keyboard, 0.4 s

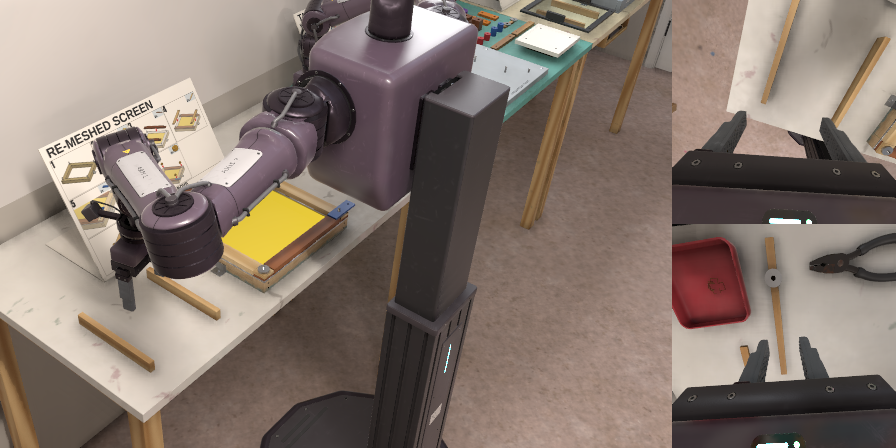R 10 1042 1810, 0 100 0, 81 0 -59, 36. L -276 964 1048, 0 100 0, 36 0 93, 90. Base. Camera 1131, 4 61 79, 100 -7 0

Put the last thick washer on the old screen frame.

R> d36 f8 w60
